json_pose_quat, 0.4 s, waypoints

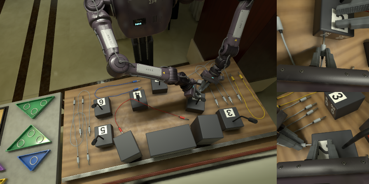R 442 251 79, 30 61 -73, 90 -44 0, 22. L 377 304 38, 30 -51 -80, -41 -83 38, 13. Base. Camera 803 -125 976, -47 1 -88, 19 98 -9
{"right": {"position": [0.442, 0.251, 0.079], "rotation": [0.194, -0.790, -0.490, -0.312], "gripper": 0.022}, "left": {"position": [0.377, 0.304, 0.038], "rotation": [0.238, 0.935, -0.166, 0.205], "gripper": 0.013}, "base": [0.000, 0.000, 0.000]}

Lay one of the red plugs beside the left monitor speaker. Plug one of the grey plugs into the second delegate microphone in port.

{"right": {"position": [0.439, 0.254, 0.063], "rotation": [0.189, -0.794, -0.493, -0.303]}, "left": {"position": [0.407, 0.291, 0.038], "rotation": [0.238, 0.934, -0.165, 0.207], "gripper": 0.000}, "base": [0.000, 0.000, 0.001]}
